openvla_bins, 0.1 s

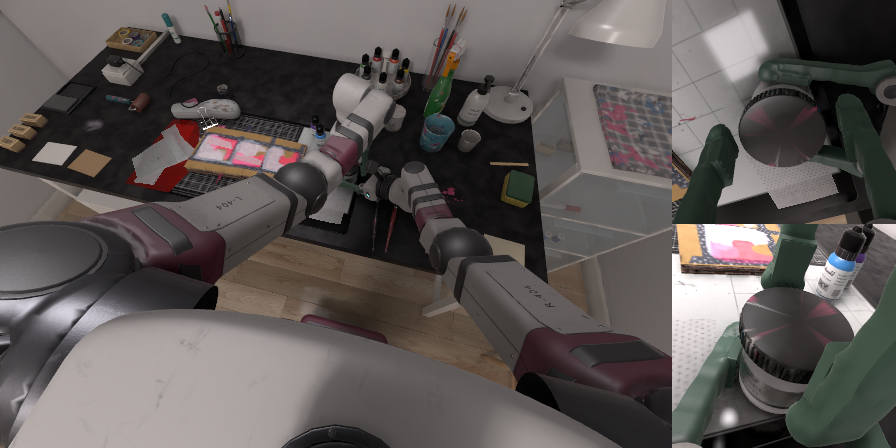R 31 -146 733, -75 -37 54, 61 -71 35, 54. L 33 -163 696, 0 44 90, 93 33 -16, 77. Camera 622, 0 -44 -90

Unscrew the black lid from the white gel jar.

128 128 128 128 128 128 104 128 128 128 128 128 128 120
